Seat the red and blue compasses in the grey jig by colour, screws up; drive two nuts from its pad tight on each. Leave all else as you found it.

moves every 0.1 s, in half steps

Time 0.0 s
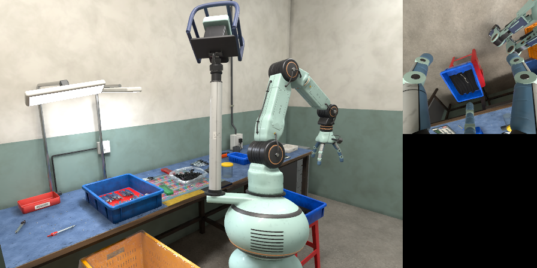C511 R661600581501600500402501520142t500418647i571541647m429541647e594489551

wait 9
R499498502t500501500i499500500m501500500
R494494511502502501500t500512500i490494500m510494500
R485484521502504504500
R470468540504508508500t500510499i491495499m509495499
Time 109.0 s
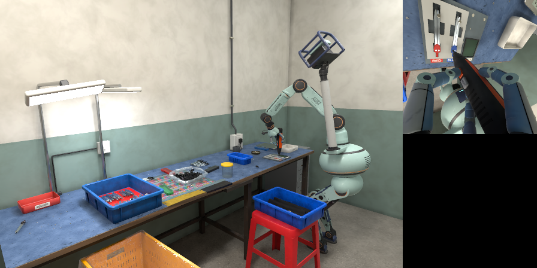C511 R660621785549584523577446535040t500472645i524513646m475514646e691507761

Ri479497492m521496492
R499496502t500499500i482497493m518497493
R499486507t500498500i485498495m515498495
R499476514i487499496m513498496
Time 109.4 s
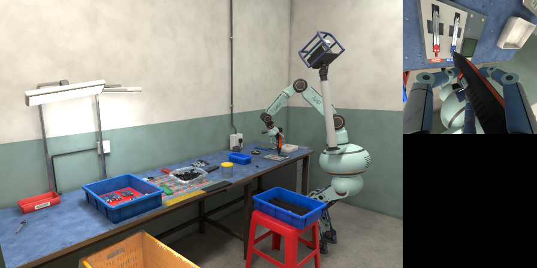C511 R660619786549584523577446535042t500470645i525513646m475514646e691507761

R495482540t500499500i488499496m512498496
R493494565i489499497m511498497
R492498576t500499501i490499497m510499497
R491500573499498502500
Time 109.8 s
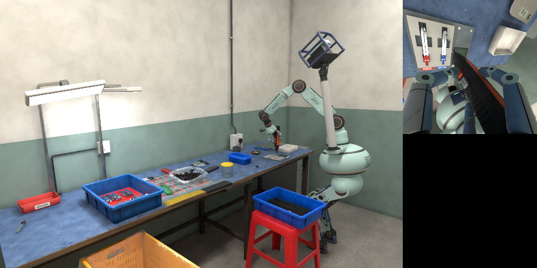C511 R658618799549585522577447536043t500469646i525514646m475514646e691508766

R493508556i491499497
R496514536m509499497
R499510514
hold
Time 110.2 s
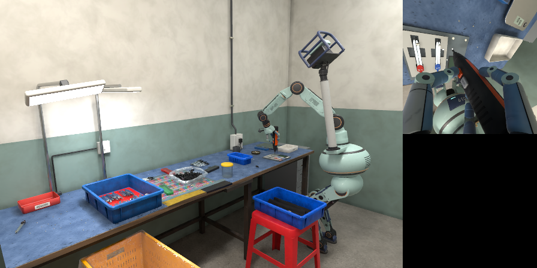C511 R658620806548585522577447536043t500468646i525513646m475514646e690511770

hold
hold
hold
R500502500i492499497
R499506502
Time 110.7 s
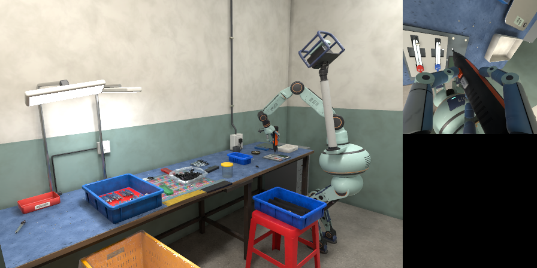C511 R658620806548585522577447536043t500468646i525513646m475514646e690511770

R499508502
R500508500
R501506498
R500502500i491500498
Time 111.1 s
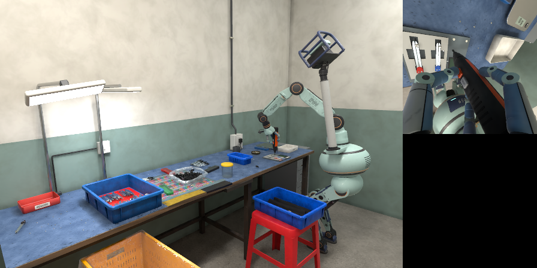C511 R658622806548585522577447536043t500468646i525513646m475514646e689512770

hold
R500496500
R500486500
R499474494t500502499i493497498m507497498
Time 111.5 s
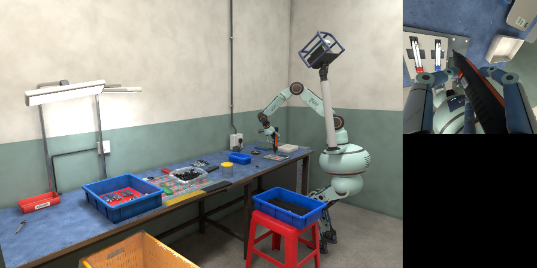C511 R658621806548585522577447536043t500468647i525514647m475514646e690512770

R506474471
R512482445
R514488426m507499498
R515496422501502498500i493499498
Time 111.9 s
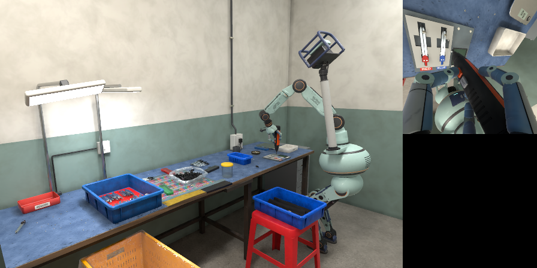C511 R660617796548585523577447536043t500468646i526512647m474512646e693507765

R512504438
R507510459
R502508481498500499500i492499498
hold
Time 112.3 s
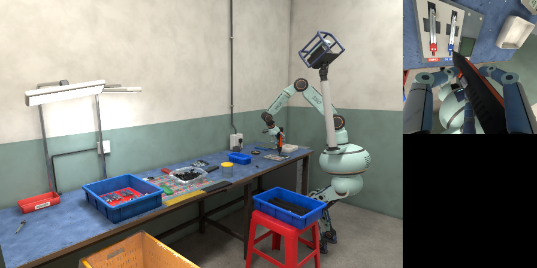C511 R662619786548584523577447536043t500468646i526512647m474512646e693505761

hold
hold
hold
Rt500506498i487497495m513497495
R500500500t500512496i480493492m519493492
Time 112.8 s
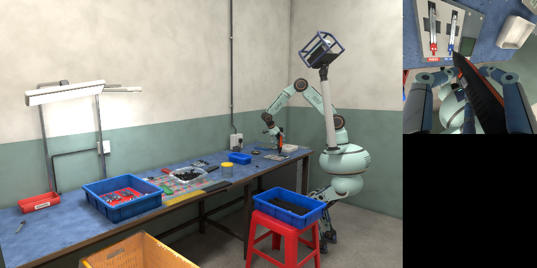C511 R662619786549585522577447536042t500469646i525512647m475512646e692505761

Rt500513495i478492490m522492490
R502500501t500509497i478492490
Rm522492490
R500500500i478492490
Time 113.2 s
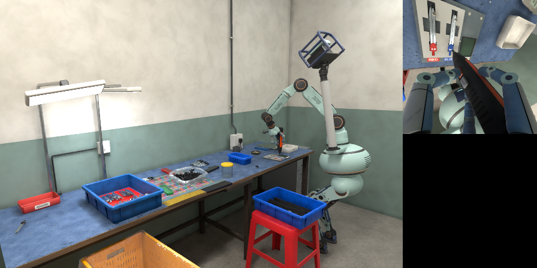C511 R662619786549585522577447536038t500473644i525512646m475512646e692506761

hold
Rm522493490
Ri477493490m523493490
hold
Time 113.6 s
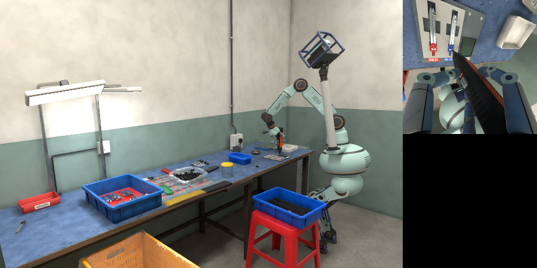C511 R662620786548585522577447536038t500473644i525512646m475512646e692506762

hold
Rm523494490
hold
Rt500507498i477494490
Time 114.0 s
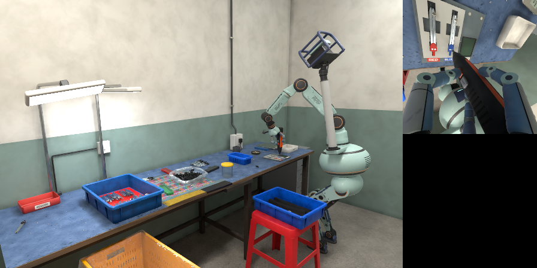C511 R662620786549585522577447536038t500473644i525512646m475512646e692506762

hold
Ri476494489m524494490
hold
Rm524494489
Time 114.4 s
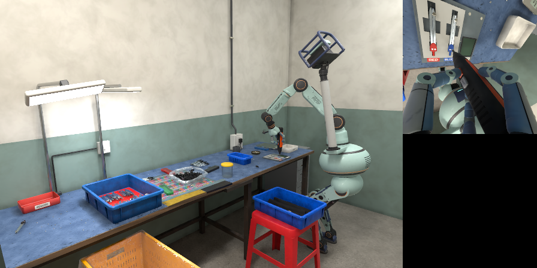C511 R662620786549585522577447536038t500473645i524512646m475512646e692506762

Rt500506498
hold
Ri476494489
Rm524495489
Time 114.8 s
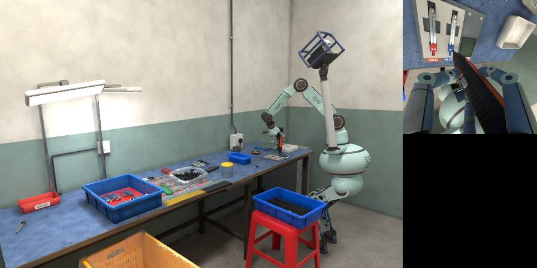C511 R662620786549585522577447536038t500473645i524512646m475512646e692506762

Rt500505498
Ri476495489
Rm524495490
Rt500505499
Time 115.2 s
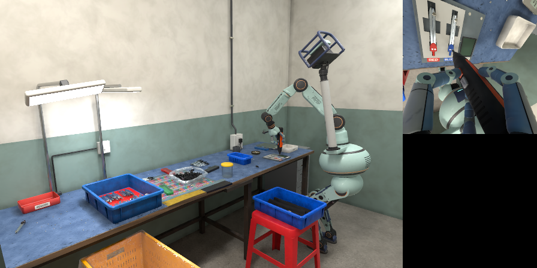C511 R662620786549585522577447536039t500473645i524512646m475512646e692506762

hold
hold
hold
Rt500504499
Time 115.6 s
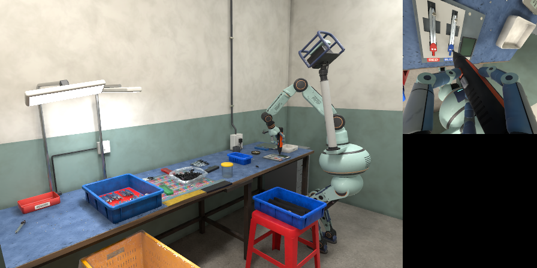C511 R662620786549585522577447536039t500473645i524512646m475512646e692506762

hold
Rm524496489
hold
Ri476496489
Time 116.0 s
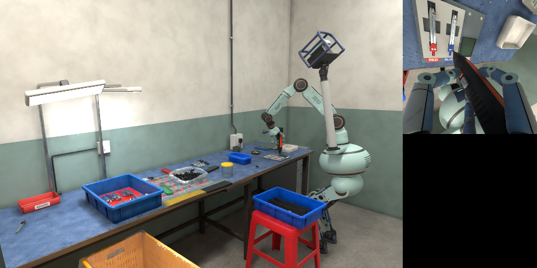C511 R662620786549585522577447536039t500473645i524512646m475513646e692506762

hold
Rt500503499
Ri475496489
hold
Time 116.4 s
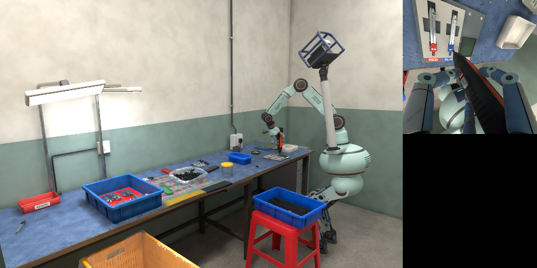C511 R662620786549585522577447536039t500473645i524513646m475513646e692506762

Rm525496489
hold
hold
hold
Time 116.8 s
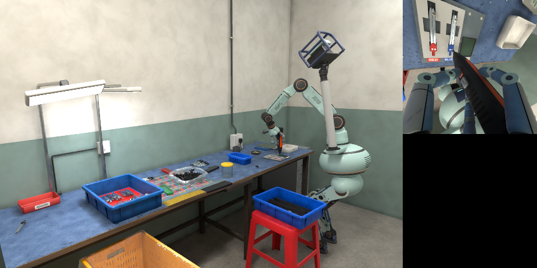C511 R662620786549585522577447536039t500473645i524513646m475513646e692506762

Rt500502499
hold
hold
hold
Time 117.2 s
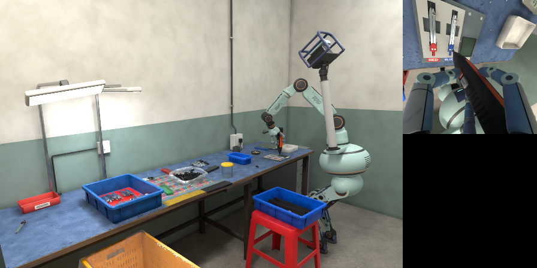C511 R662620786548585522577447536039t500472645i524513646m475513646e692506762

hold
Rt500502500
hold
hold
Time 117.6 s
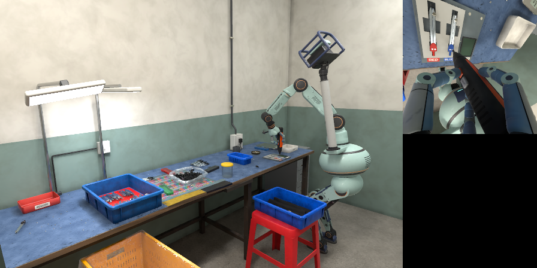C511 R662620786549585522577447536039t500472645i524513646m475513646e692506762

hold
hold
hold
hold
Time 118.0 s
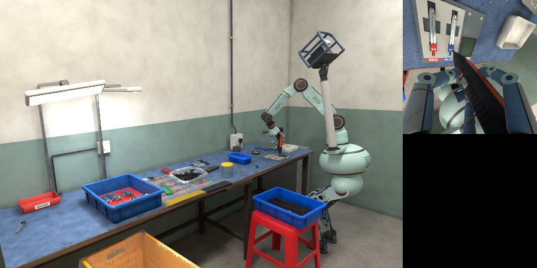C511 R662620786549585522577447536039t500472645i524513646m475513646e692506762

hold
hold
hold
hold
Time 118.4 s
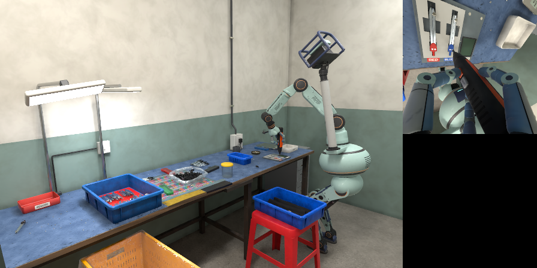C511 R662620786549585522577447536039t500472645i524513646m475513646e692506762

hold
hold
hold
hold
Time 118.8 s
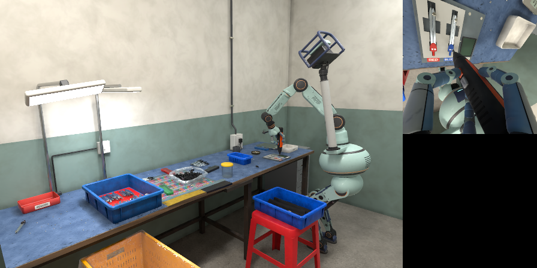C511 R662620786549585522577447536039t500472645i524513646m475513646e692506762

hold
hold
hold
hold
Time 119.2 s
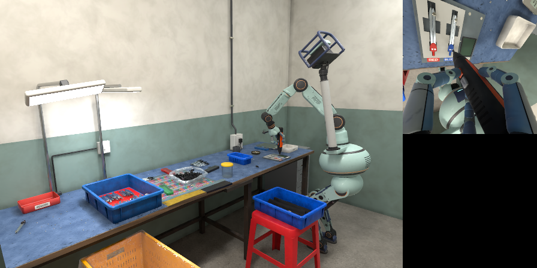C511 R662620786549585522577447536039t500472645i524513646m475513646e692506762

hold
hold
hold
hold
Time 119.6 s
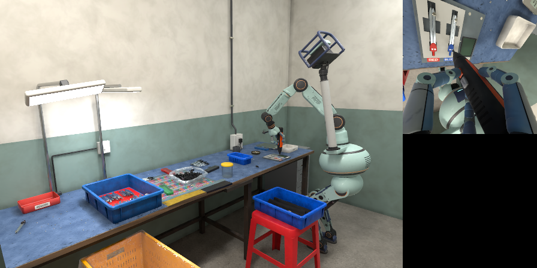C511 R662620786549585522577447536039t500472645i524513646m475513646e692506762

hold
hold
hold
hold
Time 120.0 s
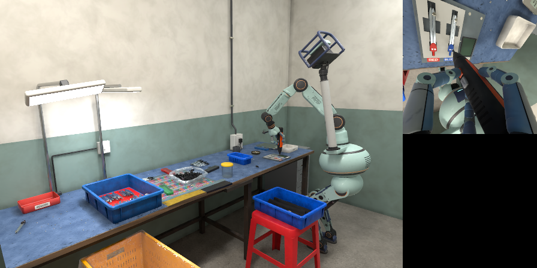C511 R662620786549585522577447536039t500472645i524513646m475513646e692506762

hold
hold
hold
hold
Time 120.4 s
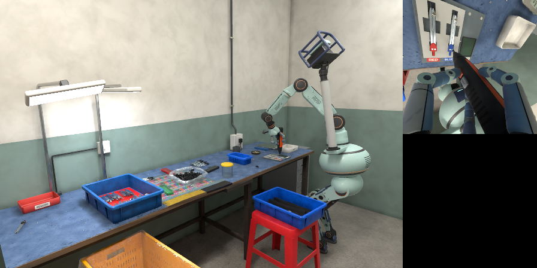C511 R662620786549585522577447536039t500472645i524513646m475513646e692506762

hold
R498498499
hold
R498500499
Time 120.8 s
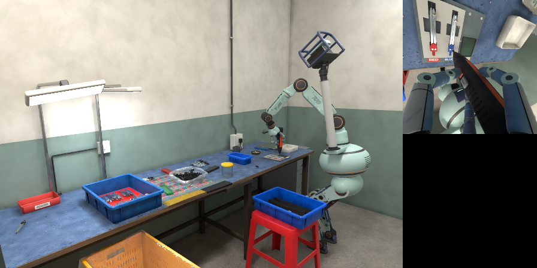C511 R662620786549585522577447536039t500472645i524513646m475513646e692506761

hold
hold
R500500500
hold
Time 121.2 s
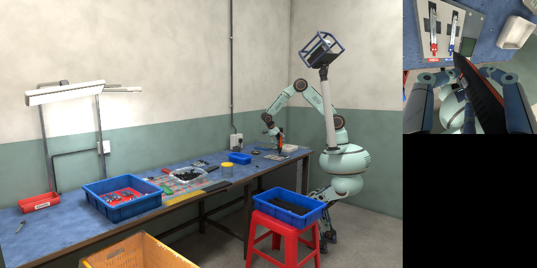C511 R662620786548585522577447536039t500472645i524513646m475513646e692506761

R500500500
hold
R500500500
hold
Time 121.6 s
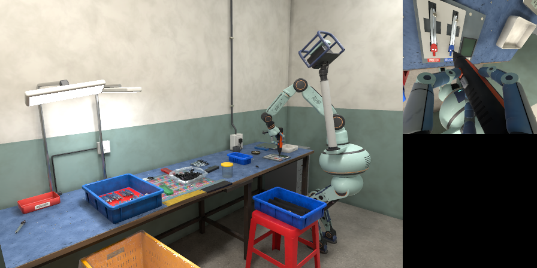C511 R662620786548585522577447536039t500472645i524513646m475513646e692506762

R500500500
hold
R500500500
R500502500
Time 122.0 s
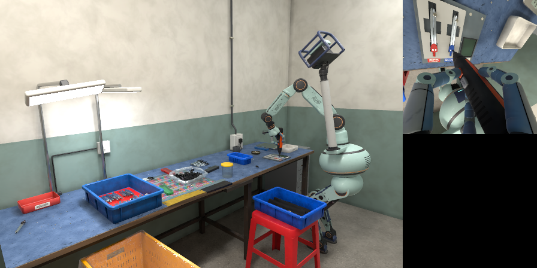C511 R662620786548585522577447536039t500472645i524513646m475513646e692506762

hold
hold
hold
hold
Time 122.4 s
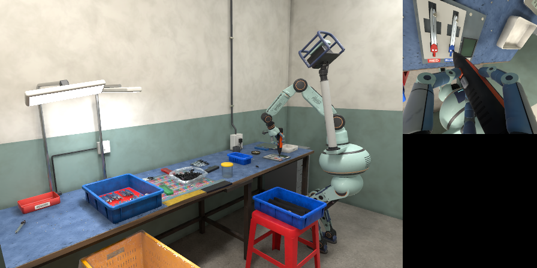C511 R662621786548585522577447536039t500473645i524513646m475513646e692506762

hold
hold
hold
R500498500t500500501i479497492m520497492
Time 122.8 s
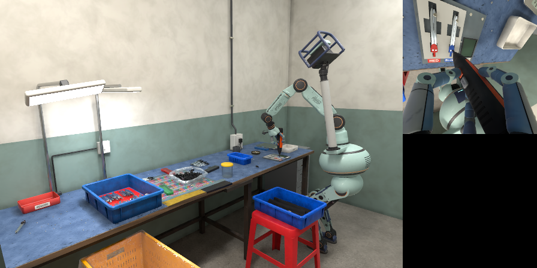C511 R662621786548585522577447536039t500473645i525513646m476513646e692506762

R500494500t500499500i482498493m517497493
R500488500t500498501i485499495m515498495
R500484500t500498500i486499495m513498495
R500482500i488499496m512499496
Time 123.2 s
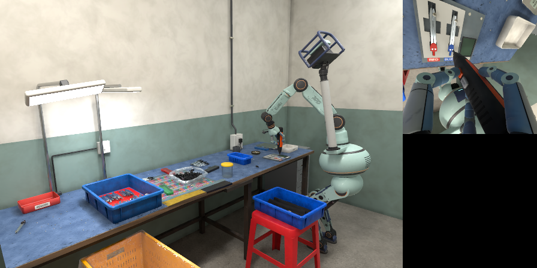C511 R662619786549585522577447536041t500470646i525513646m475514646e693505761

R498480499t500499500m511499496
R498484499i489499497m511499497
R500490500m510499497
R500494500i490500497
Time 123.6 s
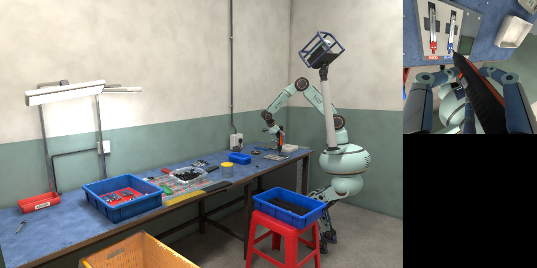C511 R662616786548585522577447536042t500469646i525513646m475514646e694504761

hold
Rt500499500
Rm509499497
hold
Rt500503499i493497497m507497497
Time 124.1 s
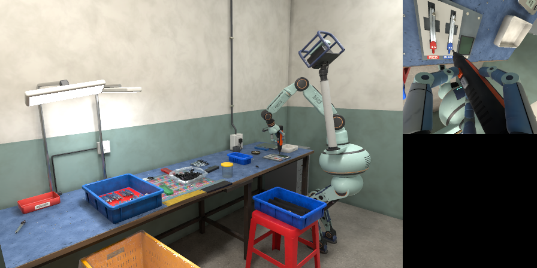C511 R662616786548585522577447536043t500468646i525513646m475513646e694504761

R500496500m507497498
R500478500
R500460500i492499498m508498498
R500454500
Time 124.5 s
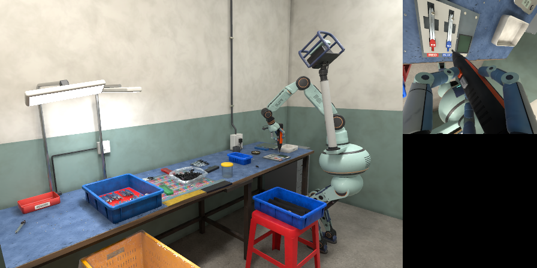C511 R662610786548585522577447536042t500469646i525512646m474512646e696502760

R501456498m508499498
R500472500t500502500
hold
hold
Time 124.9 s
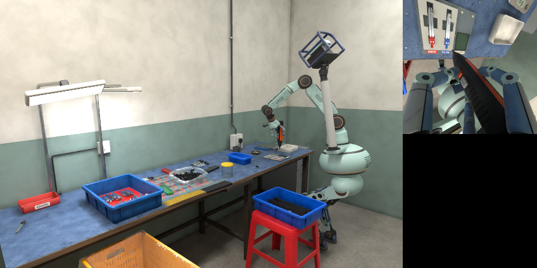C511 R662605786548585522577447536042t500469646i525512646m474513646e699500760

R500498500
B501500500
B509501500
B522503500
Ri491500497 B537505501
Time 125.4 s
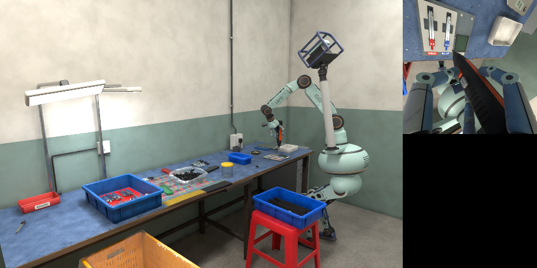C511 R659605788548585523577447536042t500469646i525512646m474513646e696500762

B548507501
R496500502 B554508501
Rm509499497 B554508500
B549507500
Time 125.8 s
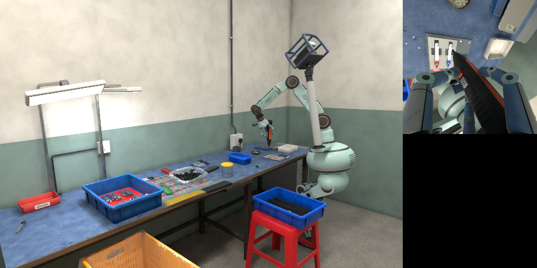C511 R641605803548585523577447536042t500469646i525513646m474513646e678500777

B537505500
Ri492499498 B521503501
B507501501
hold
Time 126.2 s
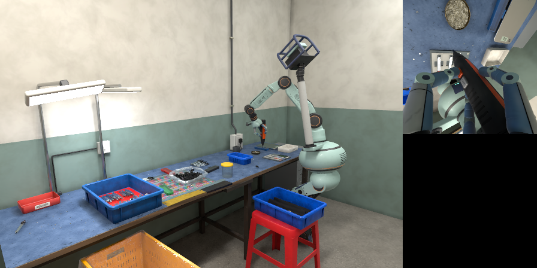C511 R632605810549584522576446536042t500469646i525513646m475513646e669500784

Rt500501499i491499497
hold
hold
Rt500501500
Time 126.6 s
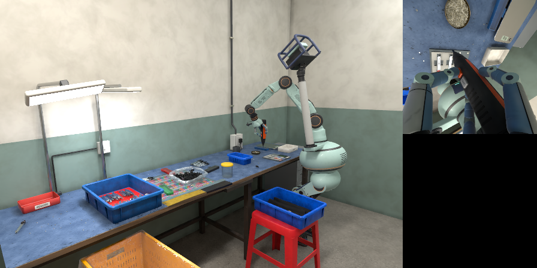C511 R632605810548585523576447536042t500469645i525513646m475513646e670500784

Ri492499498
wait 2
R491502492493500502500t500503499i489498496m511498496
R480506481482500506500t500508497i482495493m518495493
R458510466469498513500t500512496i478492490m522492490
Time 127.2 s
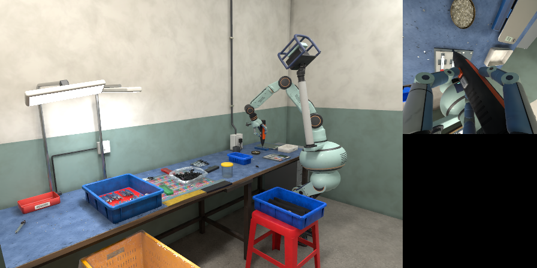C511 R630606808547587517577450539041t500471645i525513646m475513646e669500784

R437514453457496521500i478492490m523492490
R417514447449494530500t500507498i477492490
R403514448447494536500
R389516452448494540500m523493490
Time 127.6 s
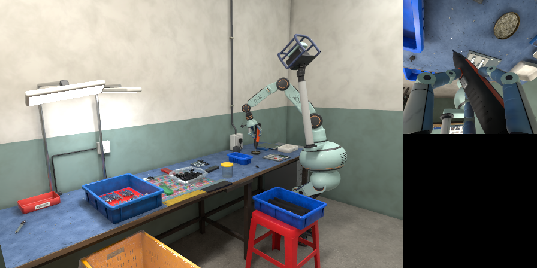C511 R613610796529595487582483555038t500474644i525512646m476512646e666504787

R380520460452494543500
R376526471456496547500i476493490
R372534480459498549500
R370538491465500552500i476493489
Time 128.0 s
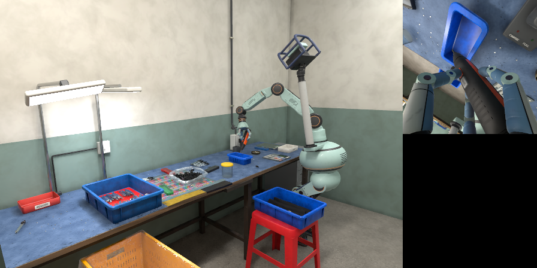C511 R585615788500590456577528557038t500474644i525512646m476513646e656515792

R372542501471502551500m524493489
R378546513477506553500i476493489
R381552521481510554500i476494490m524494489
R391560532486512551500
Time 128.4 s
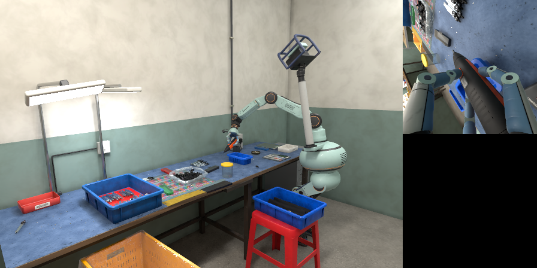C511 R557625789467574441560564547038t500475644i525513646m476513646e646533799

R401568538490514546500t500505498
R423576540494516539500
R444578534497516532500
R464570525499512520500t500504499m523493490
